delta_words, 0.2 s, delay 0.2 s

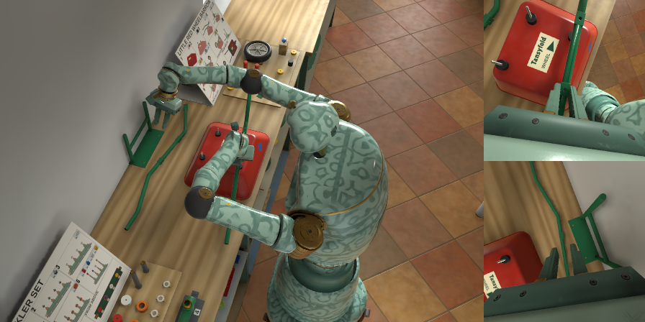R -302 1370 1188, -27 93 -26, -89 -13 45, 23. L -6 1417 1059, 6 91 40, 99 0 -14, 16. Base. Camera 2391, 0 80 59, 100 0 0

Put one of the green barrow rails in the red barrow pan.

R left 2 down 54 near 2 cw 3 tipright 2 L right 1 up 1 away 1 close 16 B500500500
